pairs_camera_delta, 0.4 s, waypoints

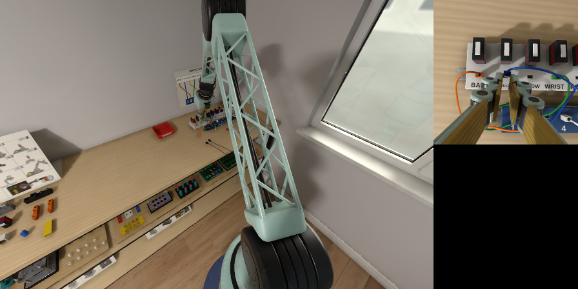R -119 -207 1221, -18 49 85, 87 -34 37, 11. Base. Camera 751, 0 -73 -68

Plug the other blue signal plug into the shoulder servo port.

position x=+0 y=+4 z=+3 rotation rx=-0.1 ry=+0.0 rz=+0.0 grip=-5 | base forward=+0 left=+0 turn_left=+0.0
